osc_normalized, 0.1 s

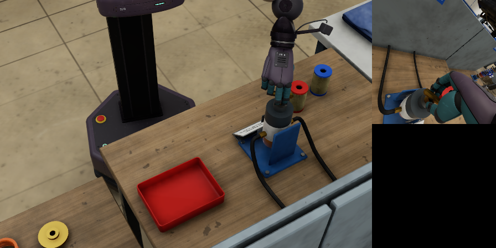R 643 321 235, 0 -1 -100, 93 -37 0, 11, tips 18 32 123, 24 61 125, 6 56 123, -10 40 60, -21 40 55. Camera 1494 -102 1238, -63 12 -77, 22 98 -2

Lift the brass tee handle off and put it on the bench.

[0.000, 0.001, 0.000, 0.000, 0.000, 0.000, 1.00, -0.004, -0.012, 0.015, 0.006, 0.016, 0.004, 0.005, 0.009, 0.005, 0.000, 0.000, 0.000, 0.000, 0.000, 0.000]
